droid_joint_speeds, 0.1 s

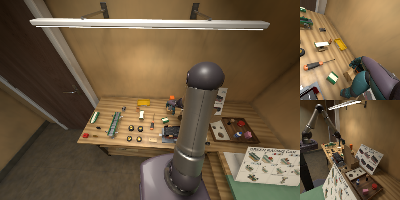R joints 17 34 -8 115 -89 -27 58, 508 -106 240, 0 0 -100, 96 28 0, 76, tips 15 2 125, 21 93 126, 4 94 125, -12 94 122, -28 95 107. Torso joints 861. Base. Camera 21 141 926, 67 -10 -73, -15 -99 0

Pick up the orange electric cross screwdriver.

[0.04, 0.26, -0.10, -0.60, -0.70, -0.57, 0.19, 0.21, 0.000, -0.048, 0.003, 0.000, 0.000, 0.000, 0.000, 0.011, 0.000, 0.000, 0.000, 0.000, 0.000, 0.000, 0.000, 0.000, 0.000, 0.000, 0.00]
